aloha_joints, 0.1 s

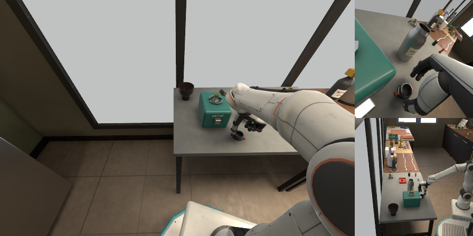R joints -12 0 120 -59 59 72, 563 -3 70, -2 1 -100, 63 -78 -2, 73, tips 21 19 176, 34 113 178, 9 113 178, -14 57 94, -30 55 84. Torso joints 345. Base. Camera 18 181 633, 66 21 -72, 30 -95 0
[-0.204, 0.007, 2.098, -1.022, 1.022, 1.263, 0.53, 0.021, 0.019, 0.176, 0.034, 0.113, 0.178, 0.009, 0.113, 0.178, -0.014, 0.057, 0.094, -0.030, 0.055, 0.084, 0.345, 0.000, 0.000, 0.000]

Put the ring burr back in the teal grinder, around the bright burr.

[-0.202, 0.031, 2.116, -1.037, 0.984, 1.313, 0.44, 0.021, 0.028, 0.176, 0.034, 0.105, 0.178, 0.009, 0.105, 0.178, -0.014, 0.057, 0.094, -0.030, 0.055, 0.084, 0.345, 0.000, 0.000, 0.000]
